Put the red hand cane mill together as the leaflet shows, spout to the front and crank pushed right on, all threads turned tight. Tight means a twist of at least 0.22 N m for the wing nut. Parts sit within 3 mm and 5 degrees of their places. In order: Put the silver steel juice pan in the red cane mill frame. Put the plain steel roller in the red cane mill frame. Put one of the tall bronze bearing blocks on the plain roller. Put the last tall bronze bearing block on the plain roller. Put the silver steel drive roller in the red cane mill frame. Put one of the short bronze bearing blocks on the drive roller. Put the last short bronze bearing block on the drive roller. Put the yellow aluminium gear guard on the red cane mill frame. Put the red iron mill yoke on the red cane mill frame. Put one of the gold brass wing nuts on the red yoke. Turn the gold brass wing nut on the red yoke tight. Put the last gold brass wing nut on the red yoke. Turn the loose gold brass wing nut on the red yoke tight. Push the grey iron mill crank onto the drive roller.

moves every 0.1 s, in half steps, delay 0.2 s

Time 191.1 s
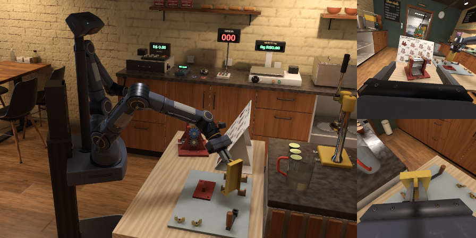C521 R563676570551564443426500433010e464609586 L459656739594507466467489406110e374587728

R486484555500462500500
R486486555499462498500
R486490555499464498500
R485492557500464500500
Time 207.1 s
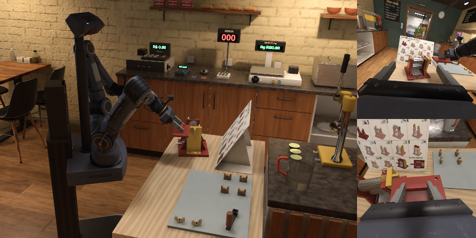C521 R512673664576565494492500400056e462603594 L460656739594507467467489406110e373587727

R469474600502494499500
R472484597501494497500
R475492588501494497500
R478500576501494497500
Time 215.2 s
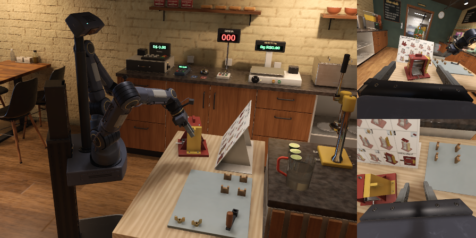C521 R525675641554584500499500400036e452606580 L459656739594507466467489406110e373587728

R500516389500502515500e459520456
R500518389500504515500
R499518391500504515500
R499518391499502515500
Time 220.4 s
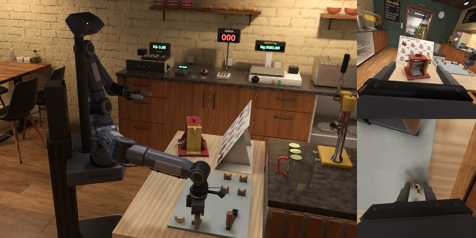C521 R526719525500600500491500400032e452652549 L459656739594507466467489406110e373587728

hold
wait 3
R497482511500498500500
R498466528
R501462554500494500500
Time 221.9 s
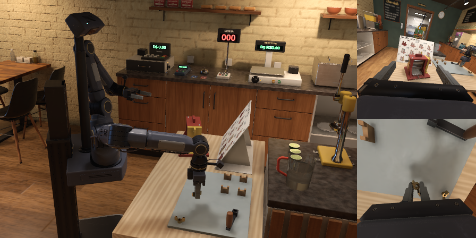C521 R528706558500600500504500400016e450638553 L459656739594507466467489406110e373587728

R500464607500488500500
R501466602501488502500
R502466606503488501500e536488526
R502466606502488499500e538492528
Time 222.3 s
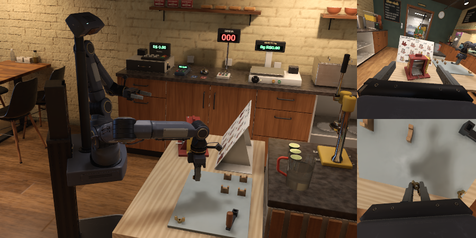C521 R528699581500600499513499401016e454632557 L459656739594507466467489406110e373587728

R500466607500488500500e539490532
R502468604500488500500e543490537
R502468606500488500500e547492542
R502468606500490500500e548494546
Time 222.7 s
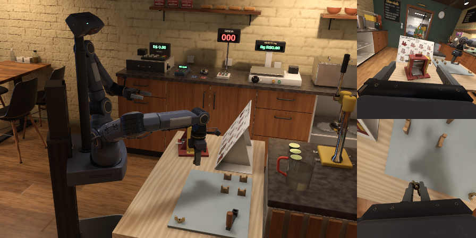C521 R529692604500600500522500402016e462630564 L459656739594507466467489406110e373587728

R502468606502488499500e550496551
R502470606502488499500e549498556
R502472604500488500500e550500559
R503470608500488500500e551500568
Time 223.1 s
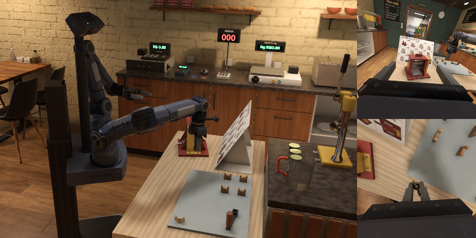C521 R530685627500600500530500405016e473628574 L459656739594507467467489406110e373587728

R502474606500488500500e548502571
R502476606501488497500e546504578
R505476608501488497500e541504582
R506478603500490500500e539506588
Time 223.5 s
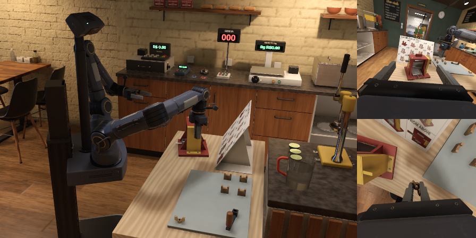C521 R531680649499600500538500408016e483628588 L460656739594507467467489406110e373587728

R504480599500490500500e532508588
R503486589500490500500
R504488578501490497500
R505492561501494497500
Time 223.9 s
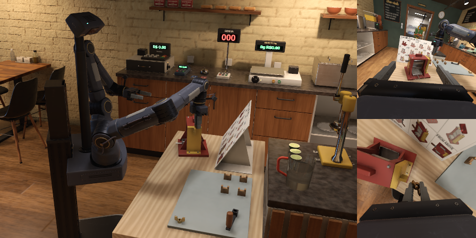C521 R532675672500600500546500411016e491629606 L459656739594507467467489406110e373587728

R502494552500494500500
R501496535500496500500
R501496523
R499498511
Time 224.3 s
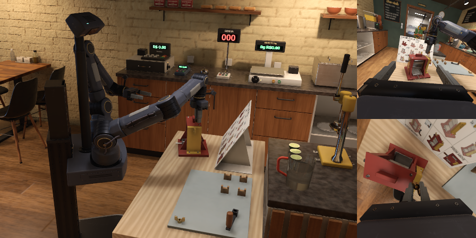C521 R533674686500600500551500414016e494631620 L459656739594507467467489406110e373587727

hold
hold
hold
R499498498500498500500
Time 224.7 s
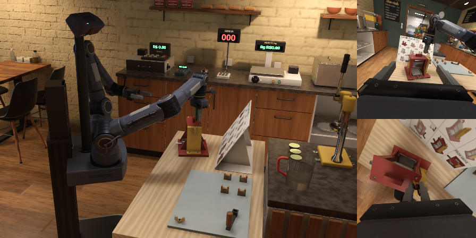C521 R534673690500600500551500414016e495631624 L459656739594507466467489406110e373587727

hold
R498498501
hold
hold
hold
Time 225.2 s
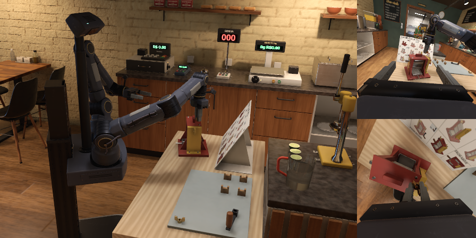C521 R534673690500600500552500415016e495631624 L459656739594507466467489406110e373587727

hold
hold
R497500497
R496500495
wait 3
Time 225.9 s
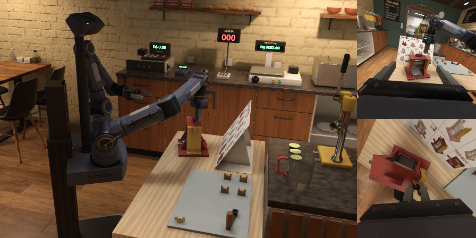C521 R534674689500600500552500415016e495631623 L459656739594507466467489406110e373587727

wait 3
R508508506
R516518510502500499500
R513522508
R507516502
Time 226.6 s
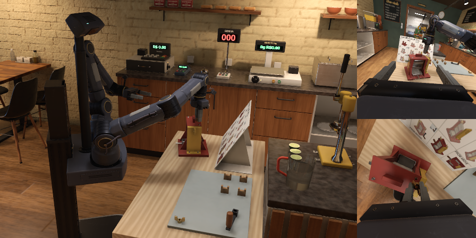C521 R535675690500600500552500415016e495632624 L459656739594507466467489406110e373587727

R502512499
R497510499
R497506499
hold
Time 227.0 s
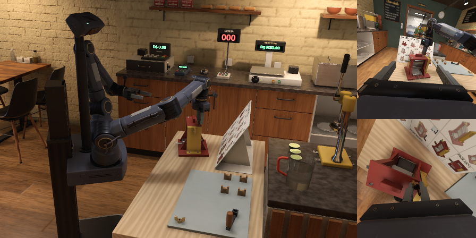C521 R536679691500600501552500415016e496634625 L459656739594507466467489406110e373587727

hold
R497502499500524500500
R499502498500550500500
R497502499500570500500
R497500499500586500500
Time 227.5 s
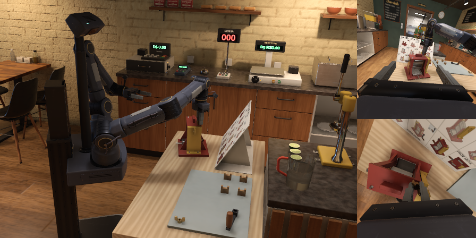C521 R536679691500600501542500409016e496634625 L459656739594507466467489406110e373587727

R497500499501598502500e498496501
R497500499502602499500
R497500499500592500500
R498500501500578500500
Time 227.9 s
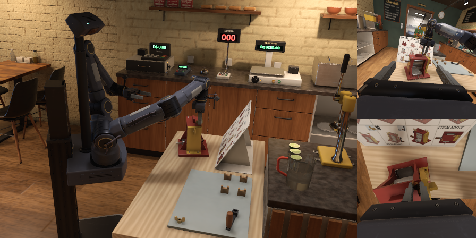C521 R536679691500600501478501402016e495632625 L459656739594507466467489406110e373587728

R498498501502554499500
R498494501502532499500
R498492501500516500500
hold
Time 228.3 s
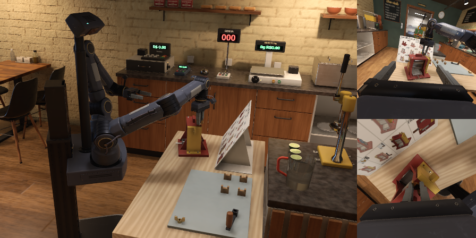C521 R536679691501600500434501425016e494630625 L459656739594507466467489406110e373587728

R498490501
hold
hold
R497498499500500500500
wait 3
R497498499500500500524
hold
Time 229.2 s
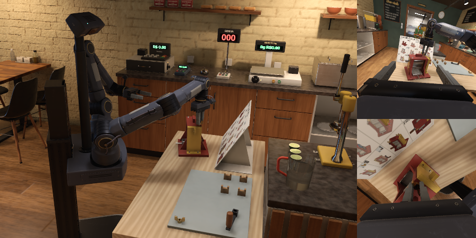C521 R536679691500600500431500428016e494629625 L459656739594507466467489406110e373587727

hold
hold
hold
hold
R497496499
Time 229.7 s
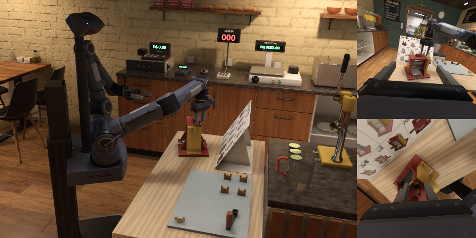C521 R536679691500600500431500428040e494629625 L459656739594507466467489406110e373587728

R495490497
R498484488500498500500
R510486472500492500500
R514490460502486499500
R503494457502484499500
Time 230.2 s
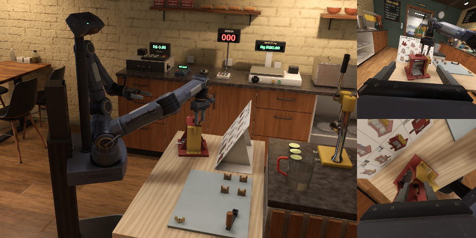C521 R536677690500600500431500428040e493629625 L459656739594507466467489406110e373587728

R487498464500484500500
R471498474498484501500
R459498490498486501500
R456498508500486500500
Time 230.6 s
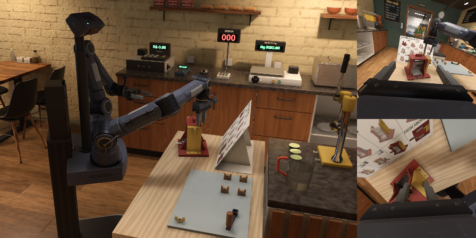C521 R537676682501600501439501420040e492627618 L459656739594507466467489406110e373587728

R461500523500484500500
R473500534501484502500
R489498539501484502500
R509498535500484500500
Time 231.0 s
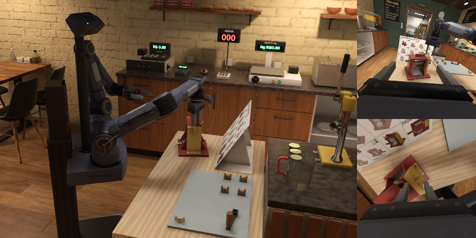C521 R529676682501600500448501414040e491625615 L459656739594507466467489406110e373587728

R526500528500484500500
R538500515502484499500
R547500497502484499500
R548500478499484498500
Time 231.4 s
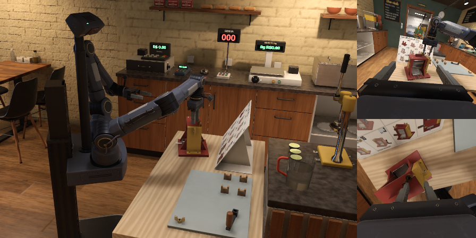C521 R530676689500600500459500409039e493627622 L459656739594507466467489406110e373587728

R536500468499486498500
R519498462502486499500
R502498461502484499500
R482498464499484498500
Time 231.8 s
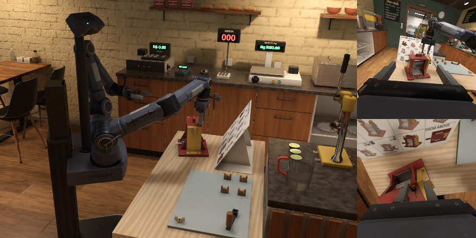C521 R540677687500600500470500405040e494630624 L459656739594507466467489406110e373587728

R467498475497486499500
R457498489500484500500e495496470
R456498506501484502500
R461498521501484502500
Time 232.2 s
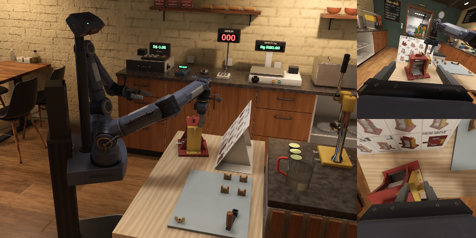C521 R537677680501600500481500402040e493629616 L459656739594507466467489406110e373587728

R473498534500484500500
R493500538500484500500
R513500536500484500500
R530500528500484500500
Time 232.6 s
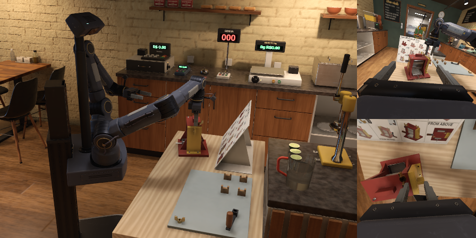C521 R530676683501600500492500400039e492628615 L459656739594507466467489406110e373587727

R543500518500484500500
R549500501502486499500
R546498485502486499500
R535498472499484498500
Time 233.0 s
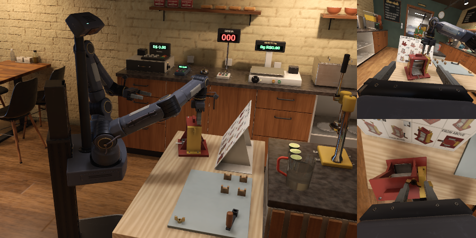C521 R536677690500600500505500400040e495631624 L459656739594507466467489406110e373587727

R518498465499484498500
R496498461500486500500
R480500462500486500500
R464500474500486500500
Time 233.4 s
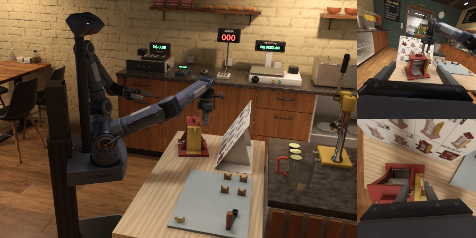C521 R543677685500600500516500401040e496633625 L459656739594507466467489406110e373587727

R456498487500484500500
R455498504500484500500
R462498520500484500500
R481500533500484500500
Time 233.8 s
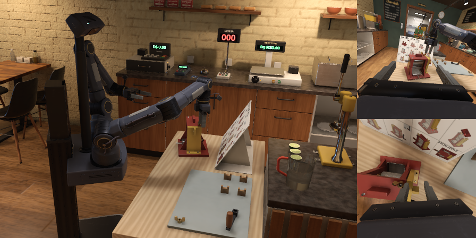C521 R538677680500600500527500404040e494631616 L459656739594507466467489406110e373587727

R498500539500484500500
R515500541501484502500
R532498536501484502500
R543498524502484499500
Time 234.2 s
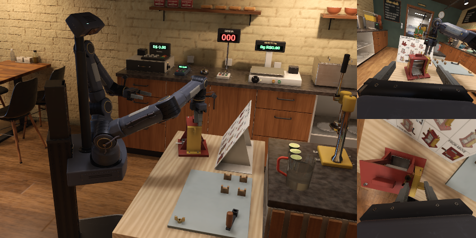C521 R533677685501600500538500407039e494631619 L459656739594507466467489406110e373587727

R546500506501484497500
R541500489499486498500
R528500474499486498500
R511498463500484500500
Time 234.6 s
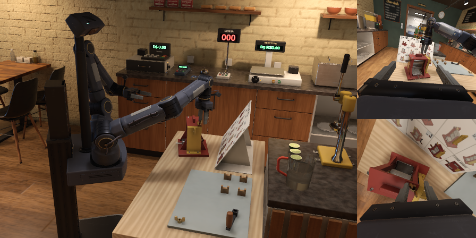C521 R542677691500600500549500413040e496634629 L459656739594507467467489406110e373587727

R495498458500484500500
R477498461500486500500
R464498472500486500500
R458498486500484500500e496496461
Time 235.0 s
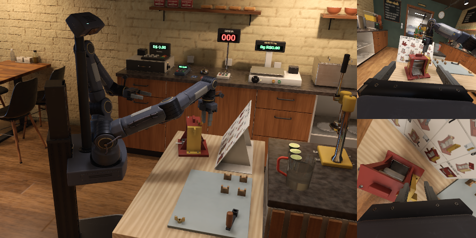C521 R545677684500600500559500419040e496634625 L459656739594507466467489406110e373588727

R459498503500484500500
R469500522500484500500
R482500537500484500500
R499500544501484502500
